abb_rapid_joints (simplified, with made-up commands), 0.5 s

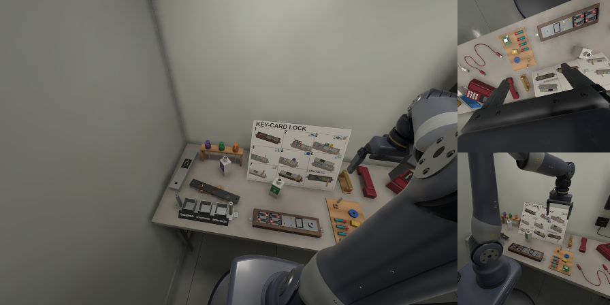R joints 31 18 83 0 79 -31, 408 -210 338, 0 0 -100, 0 100 0, 110. Torso joints 503. Base. Camera 19 168 768, 67 12 -73, 17 -98 0
MoveAbsJ [31.3,17.7,83.1,0.0,79.1,-31.3], v10, fine, tool0;
g_MoveTo 110.0;
Set_torso [502.9];
Set_base [0.0,0.0,0.0];

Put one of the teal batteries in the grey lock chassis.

MoveAbsJ [31.9,17.9,85.3,0.0,76.8,-30.4], v30, fine, tool0;
g_MoveTo 70.0;
Set_base [-0.2,-0.4,0.0];
